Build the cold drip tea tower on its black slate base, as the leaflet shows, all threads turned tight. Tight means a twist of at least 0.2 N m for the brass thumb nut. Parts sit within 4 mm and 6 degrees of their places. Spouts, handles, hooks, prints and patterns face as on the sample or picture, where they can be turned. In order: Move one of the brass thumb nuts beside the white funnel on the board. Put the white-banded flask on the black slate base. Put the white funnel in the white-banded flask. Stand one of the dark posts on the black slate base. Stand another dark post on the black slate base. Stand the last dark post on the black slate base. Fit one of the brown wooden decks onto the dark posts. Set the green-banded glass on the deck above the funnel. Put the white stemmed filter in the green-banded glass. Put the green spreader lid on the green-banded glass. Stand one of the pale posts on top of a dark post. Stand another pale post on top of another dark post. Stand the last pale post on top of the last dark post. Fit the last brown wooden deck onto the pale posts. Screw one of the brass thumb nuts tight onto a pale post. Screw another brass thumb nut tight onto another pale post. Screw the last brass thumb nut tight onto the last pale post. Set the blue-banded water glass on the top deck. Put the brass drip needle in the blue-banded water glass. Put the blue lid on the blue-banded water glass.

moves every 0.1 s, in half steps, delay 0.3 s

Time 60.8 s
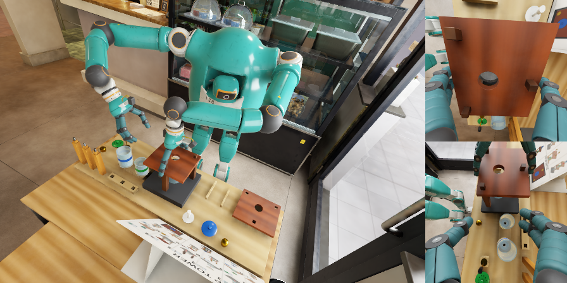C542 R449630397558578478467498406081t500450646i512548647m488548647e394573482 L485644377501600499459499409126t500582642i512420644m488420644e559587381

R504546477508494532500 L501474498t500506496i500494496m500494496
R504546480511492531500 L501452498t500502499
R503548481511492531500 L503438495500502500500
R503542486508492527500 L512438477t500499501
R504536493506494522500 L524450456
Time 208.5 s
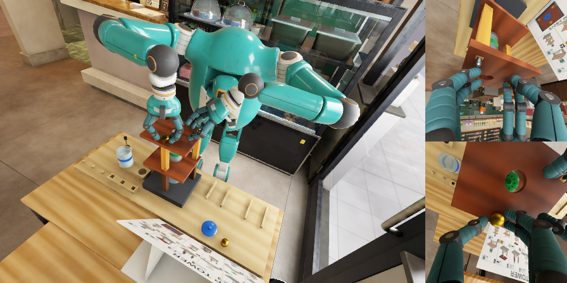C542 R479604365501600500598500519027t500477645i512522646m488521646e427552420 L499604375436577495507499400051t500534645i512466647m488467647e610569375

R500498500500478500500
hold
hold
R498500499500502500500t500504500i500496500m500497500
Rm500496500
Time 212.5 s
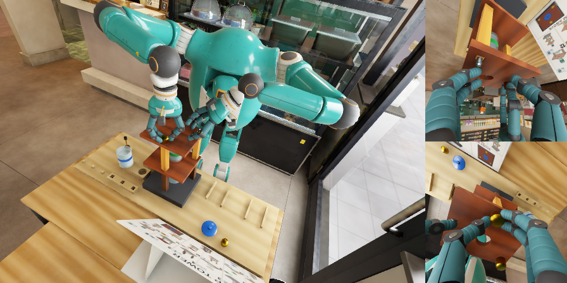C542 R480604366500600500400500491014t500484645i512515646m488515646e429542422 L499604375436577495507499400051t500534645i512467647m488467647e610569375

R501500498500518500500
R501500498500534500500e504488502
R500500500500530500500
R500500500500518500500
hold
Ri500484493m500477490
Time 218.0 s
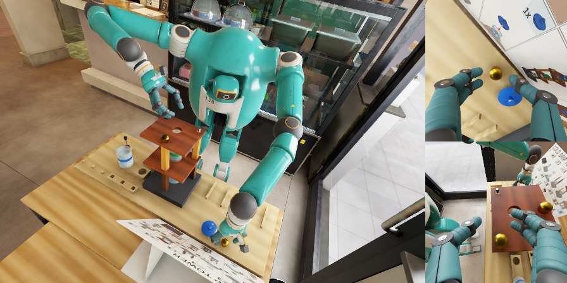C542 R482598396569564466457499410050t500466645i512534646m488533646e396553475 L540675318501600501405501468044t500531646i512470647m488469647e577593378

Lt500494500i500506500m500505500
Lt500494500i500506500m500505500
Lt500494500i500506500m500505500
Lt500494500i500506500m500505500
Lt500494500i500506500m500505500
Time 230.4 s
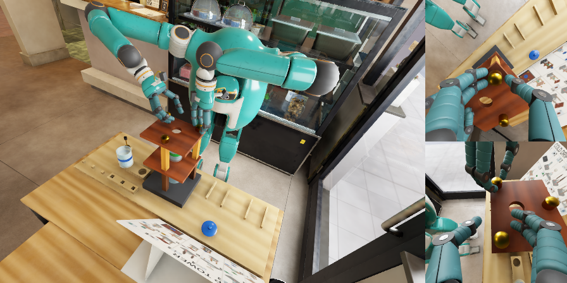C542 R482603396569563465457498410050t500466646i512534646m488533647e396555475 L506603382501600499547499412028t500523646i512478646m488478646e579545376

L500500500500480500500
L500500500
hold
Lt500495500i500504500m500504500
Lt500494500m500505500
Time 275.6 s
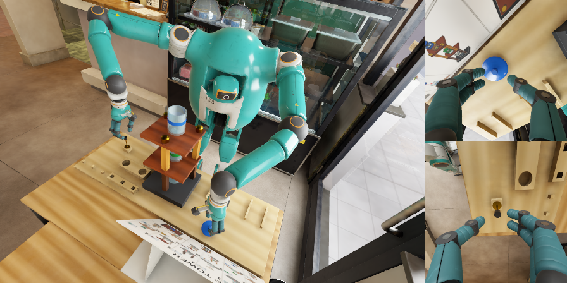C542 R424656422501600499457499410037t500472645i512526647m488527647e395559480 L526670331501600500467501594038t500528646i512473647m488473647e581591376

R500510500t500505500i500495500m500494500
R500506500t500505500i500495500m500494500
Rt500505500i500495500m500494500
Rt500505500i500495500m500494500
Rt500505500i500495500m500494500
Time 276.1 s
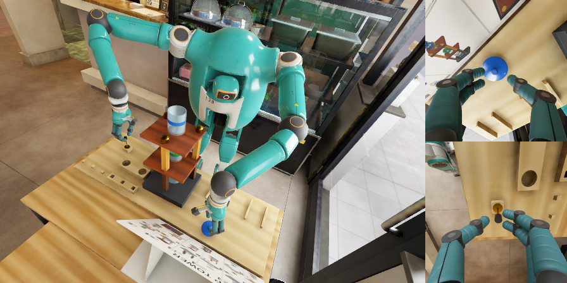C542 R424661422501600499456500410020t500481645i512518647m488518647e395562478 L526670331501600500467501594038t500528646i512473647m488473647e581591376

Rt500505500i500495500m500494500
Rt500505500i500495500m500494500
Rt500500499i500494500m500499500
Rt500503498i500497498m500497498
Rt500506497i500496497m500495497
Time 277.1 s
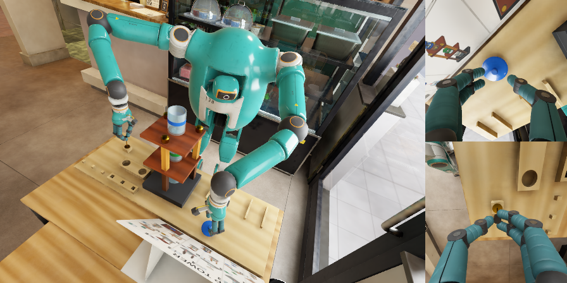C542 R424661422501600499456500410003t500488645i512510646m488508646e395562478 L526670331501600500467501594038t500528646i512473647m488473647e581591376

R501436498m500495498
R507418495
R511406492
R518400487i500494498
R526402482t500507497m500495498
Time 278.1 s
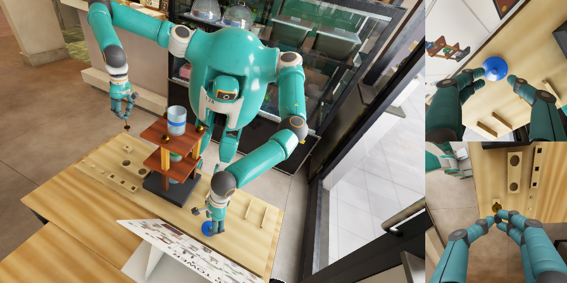C542 R429628419501600499456499410003t500489645i512510647m488508647e396550484 L526670331501600500467501594038t500528646i512473647m488473647e581591376

R557424463
R558422461
R559424459
R560426460
R560424462e537470429
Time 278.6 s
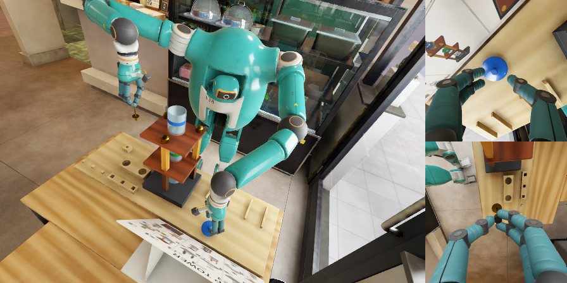C542 R443604410501600499456500410001t500490645i512510646m488506646e398547469 L526670331501600500467501594038t500528646i512473647m488473647e580591377

R560422462e542466432
R558424461e546464436
R558426461
R559424464e556456448
R560428462e563446455
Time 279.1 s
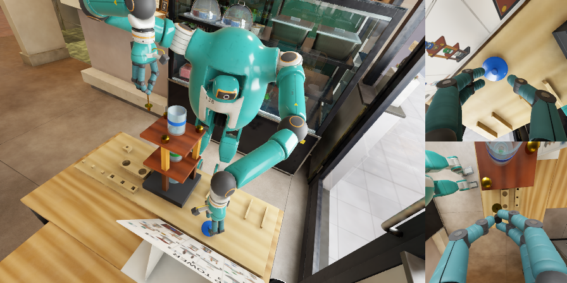C542 R459583399501600499456500410001t500490645i512510646m488506646e407540449 L526670331501600500467501594038t500528646i512473647m488473647e580590376

R560434460e567440466
R557452463e562452470
R549472468e552472471
R536506476
R521530486
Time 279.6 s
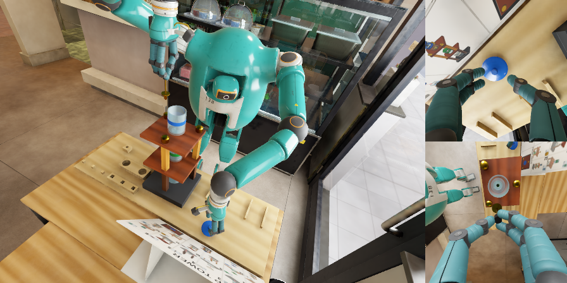C542 R476562389501600500456500410001t500490645i512510646m488506646e424527435 L526670331501600500467501594038t500528646i512473647m488473647e581591376

R508536493
R501522498
R500512500
hold
hold
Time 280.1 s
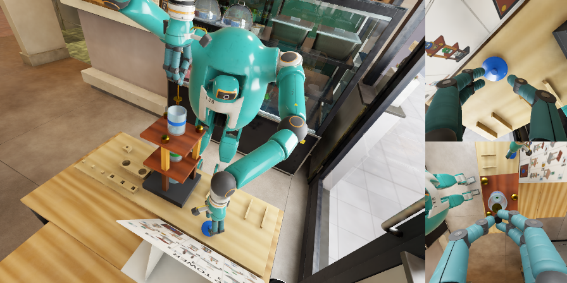C542 R486562382501600500457500410001t500490645i512510646m488506646e431525429 L526670331501600500467501594038t500528646i512473647m488473647e580591376

hold
hold
R499508502497500501500i500492497m500496499
R499516502496498500500
R500516500
R501514498
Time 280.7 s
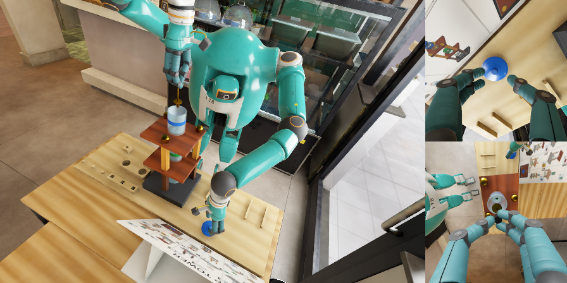C542 R486564382501600499456500410001t500490645i512510646m488506646e431526429 L526670331501600500467501594038t500528646i512473647m488473647e580590376

R500516500
R500518500
R500524500
R500530500
R500534500
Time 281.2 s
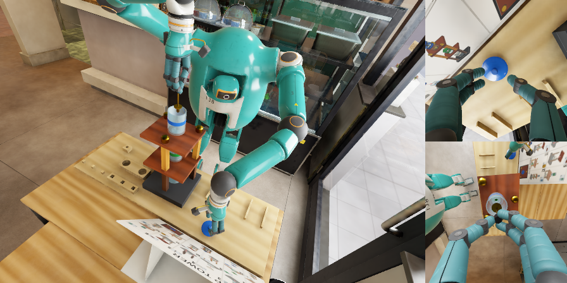C542 R486569382501600497457498410001t500490645i512510647m488506647e429528430 L526670331501600500467501594038t500528646i512473647m488473647e580591376

R500536500
R500538500
R500536500
R500534500e496506500
R500532500
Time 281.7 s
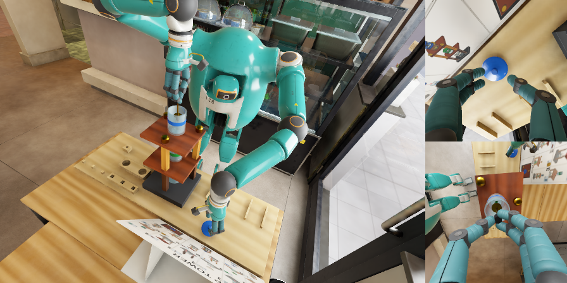C542 R486578382501600498457498410001t500490645i512510647m488506647e427531429 L526670331501600500467501594038t500528646i512473647m488473647e580591376

R500524500
R500518500
R500514500
R500510500
hold
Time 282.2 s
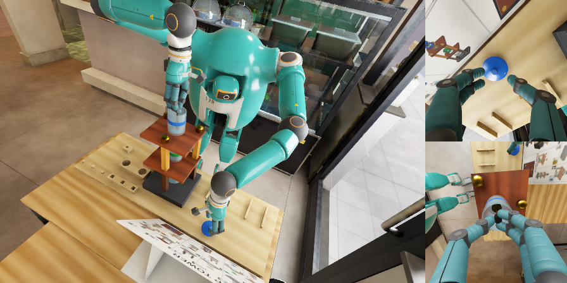C542 R486586382501600498457498410001t500490645i512510647m488506647e426534428 L526670331501600500467501594038t500528646i512473647m488473647e581591376

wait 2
Rt500504499i500496499m500498499
Rt500501500i500499500m500499500
Rt500498500i500501500m500502500
Rt500497500i500503500m500503500
Rt500496500i500504500m500504500
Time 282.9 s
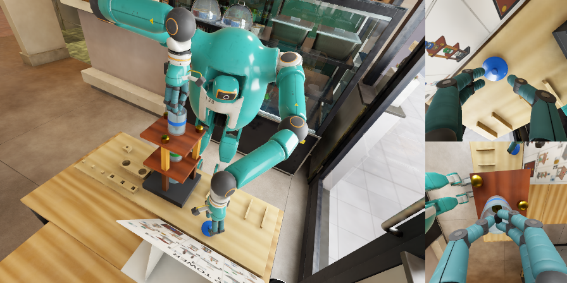C542 R486588382501600498457498410001t500490645i512510647m488506647e425535428 L526670331501600500467501594038t500528646i512473647m488473647e581591376

Rt500497500m500504500
Rt500497500i500503500m500503500
Rt500497500i500503500
R500496500t500497500i500503500
R499494502t500497500i500503500
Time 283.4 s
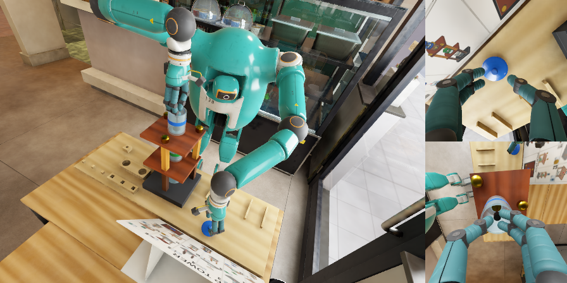C542 R486588382501600497457498410007t500487645i512513647m488510647e425535428 L526670331501600500467501594038t500528646i512473647m488473647e581591376

R501488503t500497500
R502486501i500499500
R501490498t500499501i500498500m500502500
Rt500501501m500503500
hold
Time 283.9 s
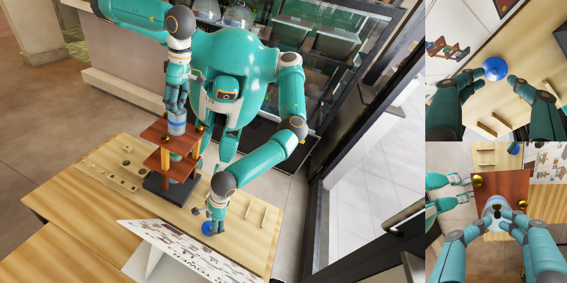C542 R486587382501600498457498410012t500484645i512516647m488512647e425535428 L526670331501600500467501594038t500528646i512473647m488473647e581591376

hold
L500508500t500496500i500504500m500504500
L500518500499502502500t500495500i500505500m500505500
L500526500t500495500i500505500
L500526500t500495500i500505500m500505500
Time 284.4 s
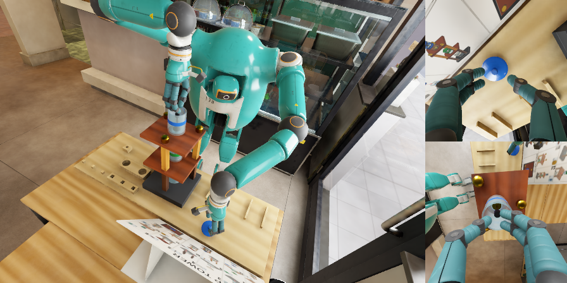C542 R486585382501600498457498410013t500484646i512515647m488514647e426534428 L526670331501600500467501594038t500528646i512473647m488473647e581591376

L500520500t500495500i500505500m500505500
L500512500t500495500i500505500m500505500
L500506500t500495500i500505500m500505500
Lt500495500i500505500m500505500
Lt500495500i500505500m500505500
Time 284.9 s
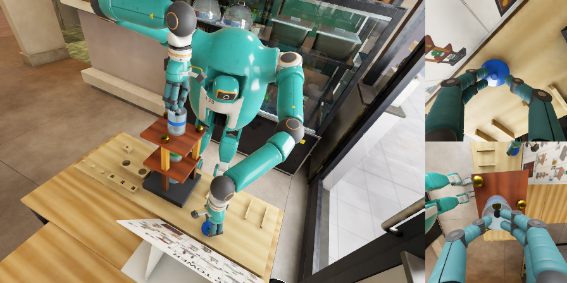C542 R486585382501600498457498410013t500484646i512515647m488515647e426534428 L526676330501600499468501595025t500521645i512479647m488479647e579594377

Lt500495500i500505500m500505500
Lt500495500i500505500m500505500
Lt500495500i500505500m500505500
Lt500495500i500506500m500505500
Lt500501500i500501500m500505500
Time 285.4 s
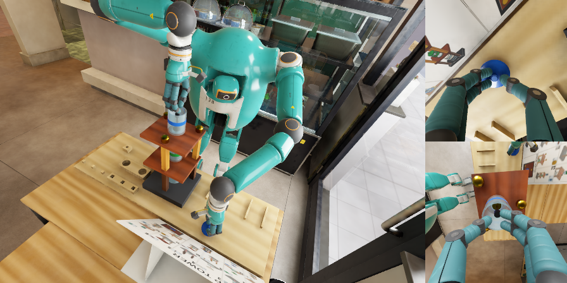C542 R486585382501600498457498410013t500484646i512515647m488515647e426534428 L526676331501600499468501595012t500515645i512485647m488485647e579594378

Lt500501499m500506499
Lt500497499i500504499m500501500
Lt500492498i500506498m500502499
Lt500490497i500507498m500502499
Lm500504498
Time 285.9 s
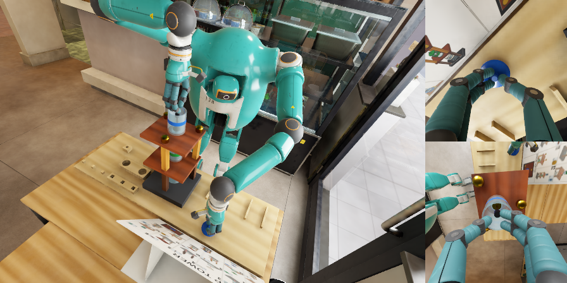C542 R486585382501600498457498410013t500484646i512515647m488515647e426534428 L526676330501600499468501595005t500513646i512489647m488491647e579594378

L500502500
Li500507497
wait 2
R496492503t500492500i500508500m500508500 L500490500
R490482506t500487500i500513500m500513500 L500476500i500507497m500505498
R472476514 L498452499t500492497
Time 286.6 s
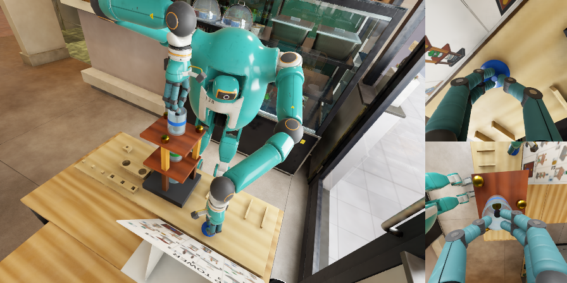C542 R486585382501600498457498410013t500484646i512515647m488515647e426534428 L526676330501600499468501595003t500510646i512490647m488492647e579594378

R450474525i500508500 L500432500
R428472536 L500412500t500491496i500508497
R415470543 L500402500i500509496m500506497
R412470545 L499398502
R412470545e454496580 L499396502t500491496
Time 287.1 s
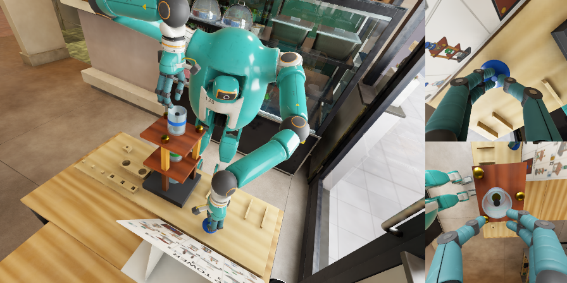C542 R480580385501600497457498410037t500472646i512526647m488526647e421533433 L526667330501600499468501595002t500510646i512490647m488492647e582589376

R415474543 L495396504i500509497
R423478538 L492398511
R438486530 L485400519
R456496522 L479404525501500498500
R477508513 L476408532
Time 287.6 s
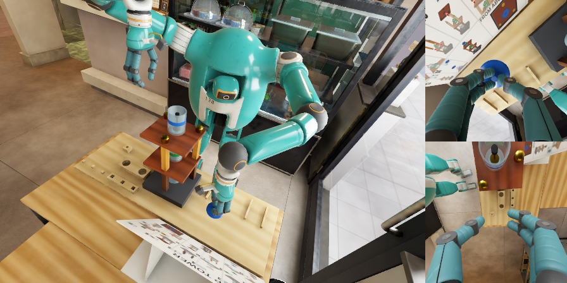C542 R456572397501600497457498410039t500471646i512528647m488528647e408533454 L526639331500600499468501595002t500510646i512490647m488492646e587574373

R494514503499500502500 L470412538
R500512500 L464416544
L461420551
L455426557
L451432560
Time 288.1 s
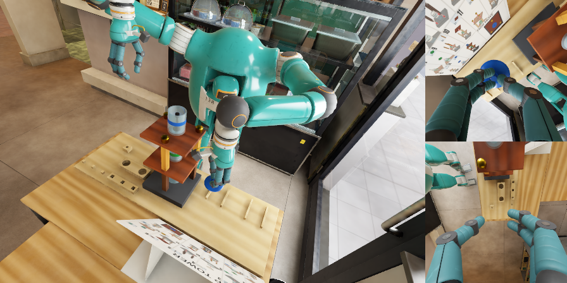C542 R446572402501600497457498410039t500471646i512528647m488528647e404535463 L519613339501600499468501595002t500510646i512490647m488492646e586561373

L452434563
L452434563
L450434562e457442524
L450436562e457440529
L449438564e454450530
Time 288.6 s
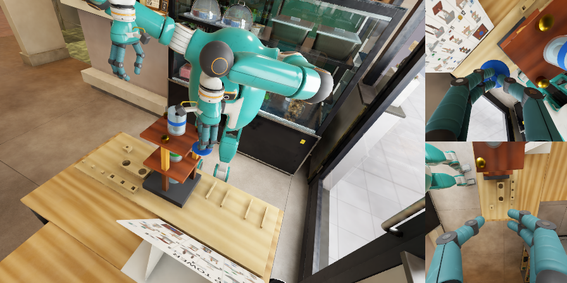C542 R446573402500600497457497410039t500471646i512528647m488528647e404535463 L507592355501600499468501595002t500510646i512490647m488492646e577550375

L449446564e454450534
L453460561e457456533
R500498500 L459478555
L470512538
L481532522
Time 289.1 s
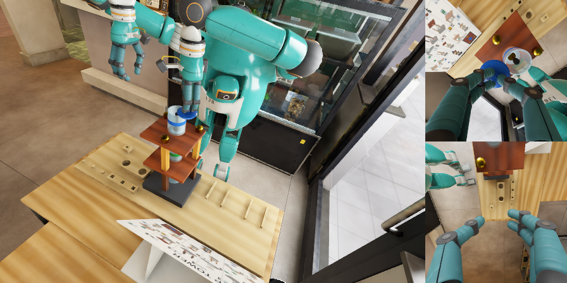C542 R446573402500600497457497410039t500471646i512528647m488528647e404535463 L493575372501600499468501595002t500510646i512490647m488492646e564535383

L493534508
L498524504
L500512500
hold
hold
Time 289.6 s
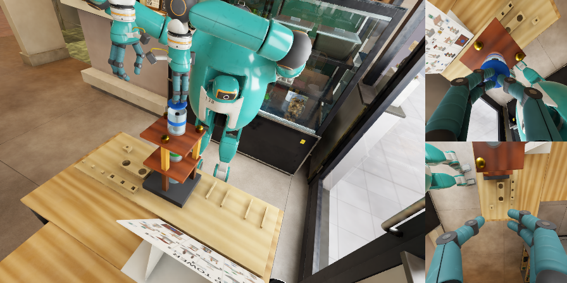C542 R446573402500600497457497410039t500471646i512528647m488528647e404535463 L486577381501600499468501595002t500510646i512490647m488492646e558534385

L500500500
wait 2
L502506501498500504500
L504512500496500507500
L503514499
L501512498i500510496m500505498
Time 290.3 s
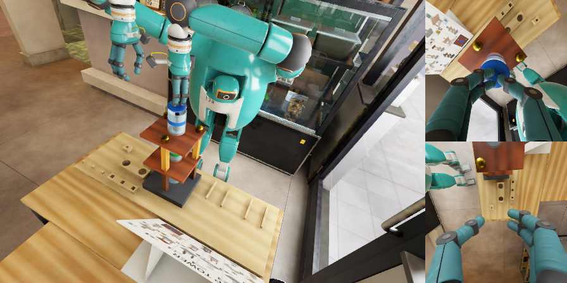C542 R446573402500600497457497410039t500471646i512528647m488528647e404535463 L486579381500600499467501595002t500510646i512490647m488492646e558535385

L500512500
L499510502
L500506500
hold
hold
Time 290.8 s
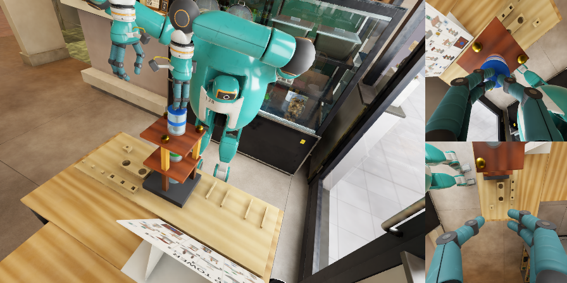C542 R446573402500600497457497410039t500471646i512528647m488528647e404535463 L486583381497600497467502595002t500510646i512490647m488492646e561537383

Lt500495498i500505498m500502499
L500502500498498499500t500501500i500501500m500501500
Lt500502500i500498500m500498500
L500502500500500500500t500503500i500497500m500497500
Lt500504500i500496500m500496500
L500500500t500508500i500492499m500491500
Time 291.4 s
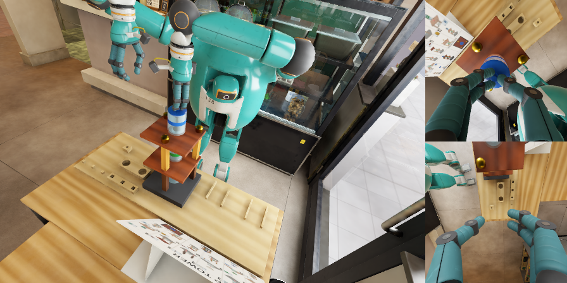C542 R446573402500600497457497410039t500471646i512528647m488528647e404535463 L486583381498600497467502594003t500510646i512489647m488492646e561537383

Lt500518500i500483499m500481500
Lt500522499i500483499
Lt500520499i500489500m500488500
Lt500507500i500496500
L500498500t500502500i500496500m500494500
